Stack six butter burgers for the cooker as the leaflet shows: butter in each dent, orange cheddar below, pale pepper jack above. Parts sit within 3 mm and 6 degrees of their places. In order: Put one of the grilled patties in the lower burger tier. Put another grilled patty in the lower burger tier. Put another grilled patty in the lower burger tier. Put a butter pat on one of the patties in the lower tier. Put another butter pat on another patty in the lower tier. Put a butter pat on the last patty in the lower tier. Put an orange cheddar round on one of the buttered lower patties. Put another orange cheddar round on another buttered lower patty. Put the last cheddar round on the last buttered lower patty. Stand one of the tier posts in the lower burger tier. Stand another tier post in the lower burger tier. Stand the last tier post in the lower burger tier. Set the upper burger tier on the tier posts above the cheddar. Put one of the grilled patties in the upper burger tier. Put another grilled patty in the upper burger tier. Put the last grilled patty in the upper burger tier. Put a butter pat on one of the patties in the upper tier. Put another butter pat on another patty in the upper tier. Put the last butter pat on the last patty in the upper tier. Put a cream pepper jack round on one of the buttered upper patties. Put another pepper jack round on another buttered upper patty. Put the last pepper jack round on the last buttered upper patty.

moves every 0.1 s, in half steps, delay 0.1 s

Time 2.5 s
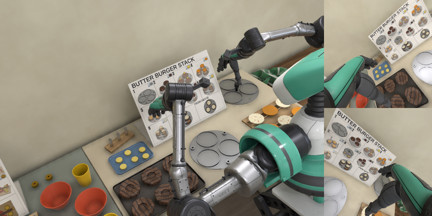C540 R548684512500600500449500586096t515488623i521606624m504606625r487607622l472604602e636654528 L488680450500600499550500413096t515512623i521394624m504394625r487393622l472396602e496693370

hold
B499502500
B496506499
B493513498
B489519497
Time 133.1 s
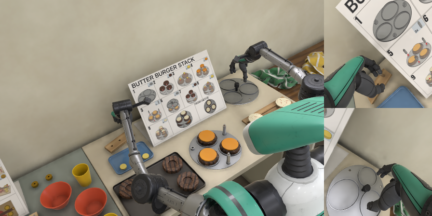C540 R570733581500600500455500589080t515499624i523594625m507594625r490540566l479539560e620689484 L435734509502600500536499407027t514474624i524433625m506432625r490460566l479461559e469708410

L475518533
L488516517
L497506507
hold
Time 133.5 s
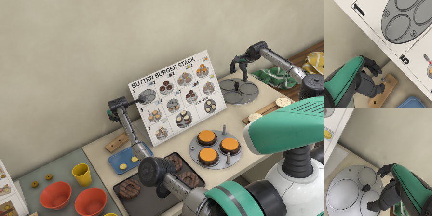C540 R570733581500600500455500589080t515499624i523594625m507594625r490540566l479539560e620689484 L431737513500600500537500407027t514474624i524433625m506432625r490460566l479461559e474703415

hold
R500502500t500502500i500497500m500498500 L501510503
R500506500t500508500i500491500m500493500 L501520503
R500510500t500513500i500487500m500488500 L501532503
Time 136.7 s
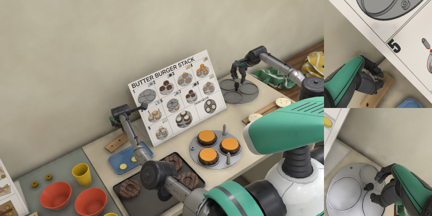C540 R570739581500600500455500589036t515522624i524573625m507572625r490540566l478539560e620692484 L431746514500600500537500407005t516464624i524444625m506443625r490460560l479460554e474707415

L500476500m500506498r500499497l500499498
L502476496
L507472483
L516470468500502500500t500490497r499499498l500499498e465526459
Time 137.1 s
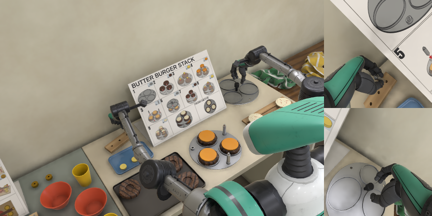C540 R571739581500600500455500589036t515521624i524573625m507572625r490540566l478539560e620692484 L432741513500600500537501407005t516464624i524444625m506443625r490459558l479459552e473707413

L526478444500506500500e452544434
R499498497 L539490423499508497500
L551498411499508497500r500498499
L561498408499510497500
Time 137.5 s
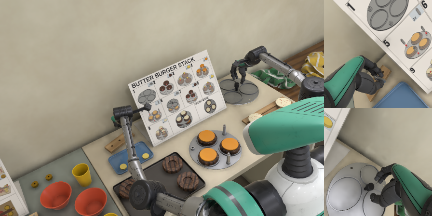C540 R570739581500600500455500589036t515521624i524573625m507572625r490540566l478539560e620692484 L440738498499600501533501406005t515464624i524445625m506443625r490458556l478458551e463718397

L575498421498510499500
L589500438498510499500
L602500459499510497500
L611500475499510497500
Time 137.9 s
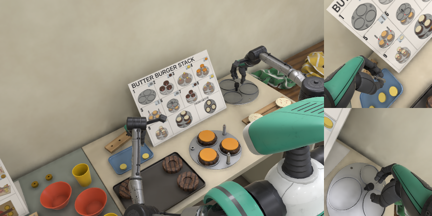C540 R570739581500600500455500589036t515521624i524573625m507572625r490540566l478539560e620692484 L458738485499600501526501403005t515464624i524445625m506443625r490457555l478458551e460725384

L612500491496510498500e509510508
L615502501496510498500
L612500507499510497500
L612500507501510498500
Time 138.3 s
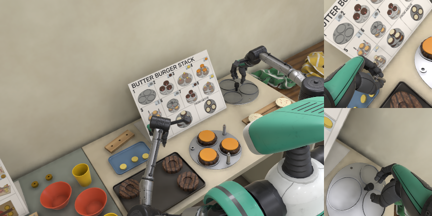C540 R570739581500600500455500589036t515521624i524573625m507572625r490540566l478539560e620692484 L482738484500600500519500402005t515464624i524445625m506443625r490457555l478458551e463727388

L611502506500510500500
L604506505498508499500
L578512505498506499500
L549518503501506498500
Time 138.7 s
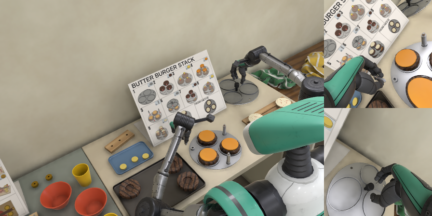C540 R570739581500600500455500589036t515521624i524573625m507572625r490540566l478539560e620692484 L503740485500600500513500401005t515464624i524445625m506443625r490457555l478458551e469730395

L522516500
L507508499
L503502499500500500500
hold
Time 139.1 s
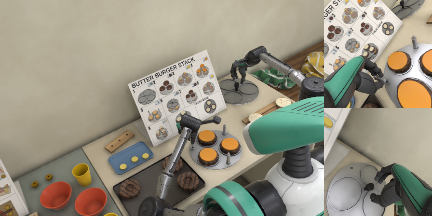C540 R570739581500600500455500589036t515521624i524573625m507572625r490540566l478539560e620692484 L506742485500600500512500401005t515464624i524445625m506443625r490457555l478458551e470731395

hold
L501502498506500502500
L502508496508500506500
L502510494507500505500
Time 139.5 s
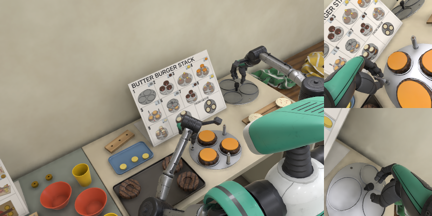C540 R570739581500600500455500589036t515521624i524573625m507572625r490540566l478539560e620692484 L506744485498600503512504401005t515464624i524445625m506443625r490457555l478458551e470732394

L501508498
L500512500
L500516500
L501510498
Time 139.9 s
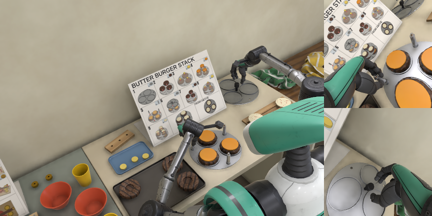C540 R570739581500600500455500589036t515521624i524573625m507572625r490540566l478539560e620692484 L506746485498600504512504401005t515464624i524445625m506443625r490457555l478458551e470733392

hold
hold
R493512497 L500504500t500491497
R486524496 L500508500t500496499i500502499m500502499
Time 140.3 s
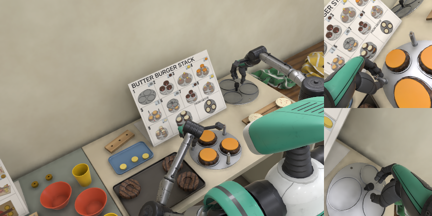C540 R570740581500600500455500589036t515521624i524573625m507572625r490540566l478539560e620692484 L506747485498600504512504401005t515464624i524445625m506443625r490457555l478458551e470734392

R488532497 Lt500501500i500499500m500499500
R496530498 L500498500t500501500
R500520500 L500490500t500502500i500498500m500498500
R502506501 L500476500t500502500i500497500m500498500
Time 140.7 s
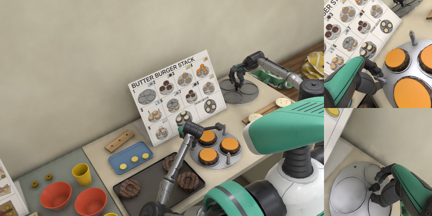C540 R568746580500600500455500589036t515521624i524573625m507572625r490540566l478539560e619695484 L506746485498600504512504401010t515467624i524443625m506441626r490457555l478458551e470734392

L498458499502502501500t500504500i500495500m500495500
L490446498500506500500t500509500i500489500m500490500r500501502l500501501
L466442494498510499500t500514500i500485500m500486500r500502506l500502505
L435446490498512499500t500517500i500482500m500484500r500502504l500501504
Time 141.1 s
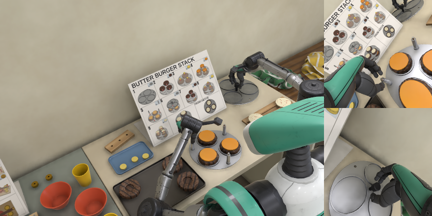C540 R569746580500600500455500589036t515521624i524573625m507572625r490540566l478539560e619695484 L503737485498600504508504400029t515475624i524432625m506431626r490458558l478460552e468730394

L411472479498514499500t500518500i500482500m500483500r500502506l501501506e460476457
L399500466498516499500t500518500i500483500m500483500r500501505
L401516451498516499500t500518500i500483500m500483500l501501504
L408518441498516499500t500517500i499485500m500484500r500500502
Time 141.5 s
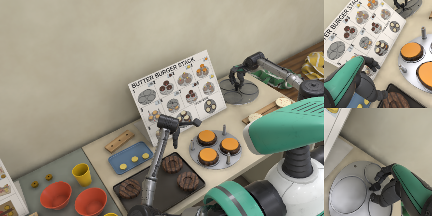C540 R568746580500600500455500589036t515521624i524573625m507572625r490540566l478539560e619695484 L483735478498600503497503400075t515498625i524408626m506409626r490460565l479461559e460726381

L414518431498516499500t500510500
R501500498 L417518425498514499500i500496500r500500501
L417518423498514499500i500499500
L420518422498516499500
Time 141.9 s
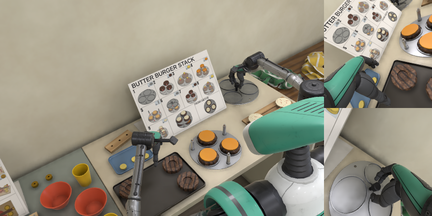C540 R568746580500600500455500589036t515521624i524573625m507572625r490540566l478539560e619695484 L465739463499600502486502401094t515508624i524399626m506399626r490460566l479461560e455723361

L420516422497516501500
L420518422497514501500
L424520424496514498500
L431524432496514498500e501452442
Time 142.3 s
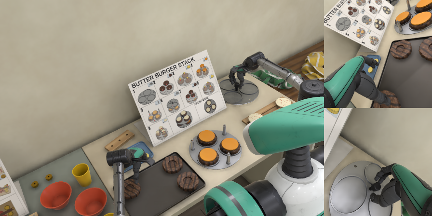C540 R568746580500600500455500589036t515521624i524573625m507572625r490540566l478539560e619695484 L449742446500600501474501403095t515508624i524399626m506399626r490460566l479461560e454714343

L449526450498510499500e503464458
L469528470497506501500
L488520486
L497506497
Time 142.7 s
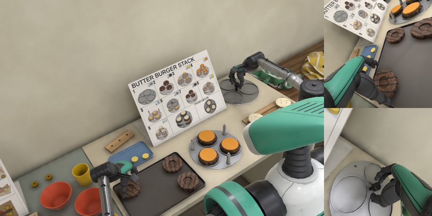C540 R568746580500600500455500589036t515521624i524573625m507572625r490540566l478539560e619695484 L441748439500600500469500405095t515508624i524399626m506399626r490460566l479461560e454710338

L501500498500500500500
R500498500
hold
L500498500
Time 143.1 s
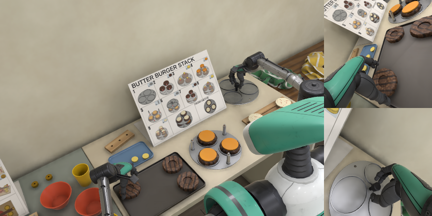C540 R568746580500600500455500589036t515521624i524573625m507572625r490540566l478539560e619695484 L441748439500600500469500405095t515508624i524399626m506399626r490460566l479461560e454709337

Rt500503500i500498500m500497500
Rt500505500i500496500m500495500
Rt500505500i500496500m500495500
Rt500504500i500496500m500495500
Rt500504500i500496500m500495500
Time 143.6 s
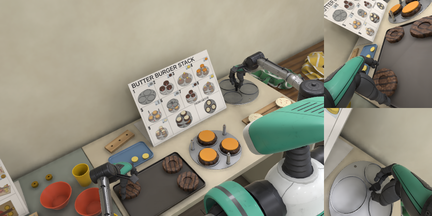C540 R568746580500600500455500589026t515527624i524568625m506566625r490540566l478539560e619695484 L441748439500600500469500405095t515508624i524399626m506399626r490460566l479461560e454709337

Rt500504500i500496500m500495500
Rt500504500i500496500m500499500
Rt500504500i500496500
Rt500499500i500495500
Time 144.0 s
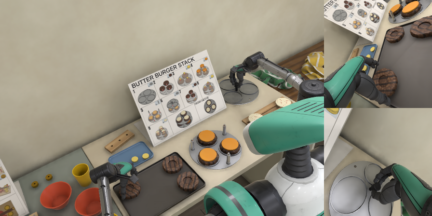C540 R568746580500600500455500589019t515530625i524564625m507565626r490540566l478539560e619695484 L441748439500600500469500405095t515508624i524399626m506399626r490460566l479461560e454709337

Rt500506498i500498499m500495498
Rt502518494i499493497m499489496r500500497l501500498
Rt502525491i498490496m499487495
Rr500500497l501501497
R500488500i498490497r500500497l501500497
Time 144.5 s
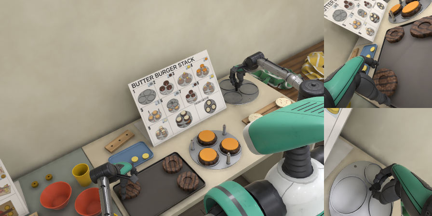C540 R568746580500600500455500589016t515532624i524562625m506563625r490540563l479539558e619695484 L441748439500600500469500405095t515508624i524399626m506399626r490460566l479461560e454710337

R503478497t502524491m500488495r500500497l501500497
R516460487t503525490i498489496m500487494r500500497l500500498
R535448474t503528488i498487495m499485493r500500497l500500498
R559450453500502500500t503531486i497485494m499483492l500500498e608470487
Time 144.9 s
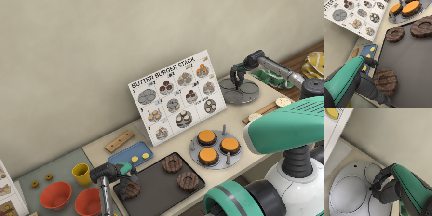C540 R570741579500600500455500589015t515532624i524562625m506563625r490540560l479539555e627692484 L441748439500600500469500405095t515508624i524399626m506399626r490460566l479461560e454710338

R577464437r500501497l500501498e627472472
R588478427500502500500l500501498
R587482424499502502500
R574480414497502501500
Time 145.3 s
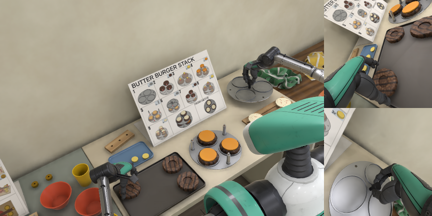C540 R587735566501600501456499590015t515533624i523562625m506563625r490541557l478540552e654689476 L441748439500600500469500405095t515508624i524399626m506399626r490460566l479461560e454709337

R550476404497502501500r500501499l500501499
R514474395498502499500
R480474394498502499500
R451476401498502499500r499501499
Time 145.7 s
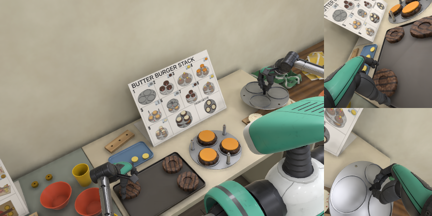C540 R595731545500600501458499591015t515533624i523562625m506563625r490542556l478541551e670689465 L441747439500600500469500405095t515508624i524399626m506399626r490460566l479461560e454709337

R432480410498502499500
R418480417498502499500e482484516
R412482421497502501500e470480524
R410480425499502502500e459478530
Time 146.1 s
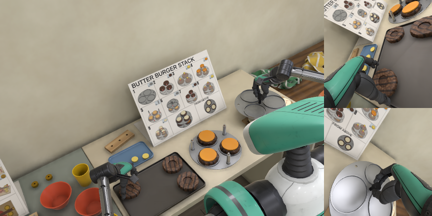C540 R578728524500600501460500592015t515533624i523562625m506563625r490542556l478541551e667687467 L441748439500600500469500405095t515508624i524399626m506399626r490460566l479461560e454709337

R410482425500504500500
R412482426
R410482427498502499500
R410482427
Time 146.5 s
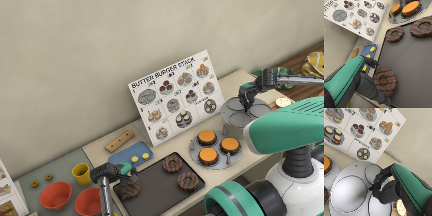C540 R562725511501600501462499592015t515533624i523562625m506563625r490542556l478541551e654683475 L441748439500600500469500405095t515508624i524399626m506399626r490460566l479461560e454709337

R412484426500502500500e419472531
R412484426e411468525
R412484426499502502500e406476521
R415490429499502502500e402482515
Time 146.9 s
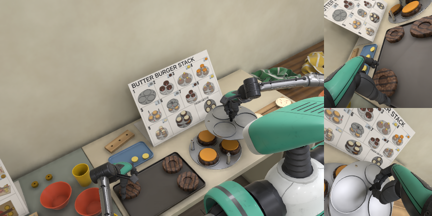C540 R543722495501600501463500593015t515533624i523562625m506563625r490542556l478541551e635677481 L441748439500600500469500405095t515508624i524399626m506399626r490460566l479461560e454709337

R423504435500502500500e409486509
R447518456500502500500e435498505
R473526477e464506502
R492520492t502530487r500501500e487506501
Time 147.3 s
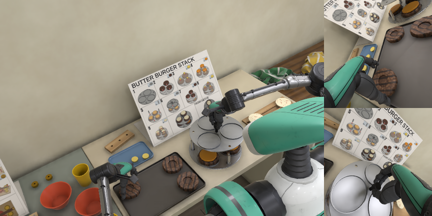C540 R529725483501600500465500594015t515533624i523562625m506563625r490542556l478541551e621677482 L441748439500600500469500405095t515508624i524399626m506399626r490460566l479461560e454709337

hold
hold
hold
R499502497503496499500
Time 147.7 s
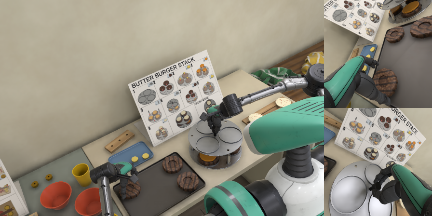C540 R529727483500600500465500594015t515533624i523562625m506563625r490543556l478541551e621677482 L441748439500600500469500405095t515508624i524399626m506399626r490460566l479461560e454709337

R499510497505492498500
R501512498
R501510498
R501508498
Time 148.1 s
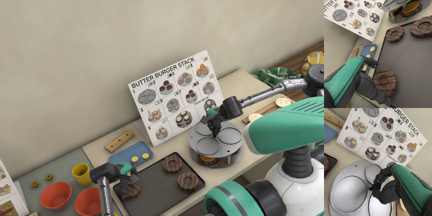C540 R529729483501600502462498592015t515533624i523562625m506563625r490543556l478541551e621678483 L441748439500600500469500405095t515508624i524399626m506399626r490460566l479461560e454709337

R501510498
R500510500
R500510500
hold
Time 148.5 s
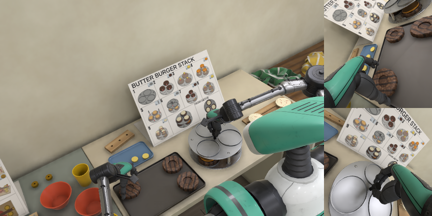C540 R529732483501600502462498592015t515533624i523562625m506563625r490543556l478541551e621680483 L441748439500600500469500405095t515508624i524399626m506399626r490460566l479461560e454709337

hold
hold
hold
R503498499t501523491i499489496m500487494 L500508496t500497500i500502500m500502499
Rt500508498i500496499m500495498 L499520493t500494500i500504500m500504499
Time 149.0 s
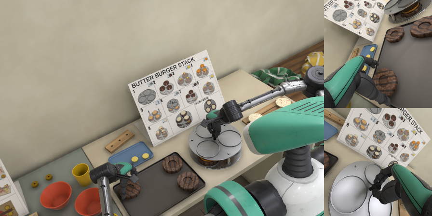C540 R529732483501600502462498592015t515533624i523562625m506563625r490543556l478541551e621680483 L441748439500600500469500405094t515508624i524399626m506399626r490460566l479461560e454709337

R500496500t500499500i500501500m500501500 L500526496i500504500m500504500
Rt500499500i499501500 L499524497t500495500i500504500m500506500
Rt500499500i499502500m500502500 L501514498t500495500i500504500m500506500
R501498498t500499500i500502500m500502500 Lt500494500i500504500m500505500
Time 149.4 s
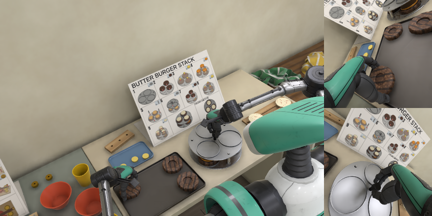C540 R529732483501600502462498592020t515530624i523564625m506565626r490543556l478541551e621680483 L441753438500600500469500405081t515501624i523405626m506405625r490460566l479461560e455710336

R501488498t500494500i500506500m500505500r500499501l500499501 Lt500499500i500501500m501500500
R504478502t500488499i500511500m500510499r500500503l501498503 L500500500t500495501m500502500
R518474510500496500500t500485500i500516501m500514500r500499505l501498505 Lt500490501i500502500m500504500r500500498l500500498
R534478521500492500500t500483500i500518500m500516500r500497505 Lt500486501i500505501m500506500r500500497l501500497
